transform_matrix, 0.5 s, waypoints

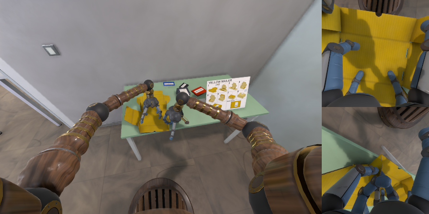R 584 -110 72, -1 21 -98, 9 97 21, 0, tips 0 0 172, 139 0 161, 1 17 174, 26 0 113. L 698 33 37, -37 -6 -93, -76 59 27, 189, tips 0 141 158, 72 0 179, 4 -67 177, -68 4 177. Base. Camera 113 -6 817, 66 -4 -75, -6 -100 0
right matrix: -0.996 0.092 -0.007 0.584 0.088 0.973 0.212 -0.110 0.026 0.210 -0.977 0.072; gripper: 0.000; thumb: 0.000 0.000 0.172; index: 0.139 0.000 0.161; middle: 0.001 0.017 0.174; ring: 0.026 0.000 0.113
left matrix: -0.536 -0.757 -0.373 0.698 -0.802 0.595 -0.055 0.033 0.264 0.270 -0.926 0.037; gripper: 0.189; thumb: 0.000 0.141 0.158; index: 0.072 0.000 0.179; middle: 0.004 -0.067 0.177; ring: -0.068 0.004 0.177
base: 0.000 0.000 0.000

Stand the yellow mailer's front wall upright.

right matrix: -0.996 0.090 -0.001 0.641 0.088 0.973 0.212 -0.109 0.020 0.211 -0.977 0.074; thumb: 0.000 0.017 0.159; middle: 0.000 0.000 0.164; ring: 0.025 0.000 0.113
left matrix: -0.528 -0.747 -0.403 0.694 -0.801 0.596 -0.055 0.033 0.282 0.294 -0.914 0.026; gripper: 0.194; thumb: 0.000 0.142 0.158; middle: 0.000 -0.072 0.179; ring: -0.072 0.000 0.179
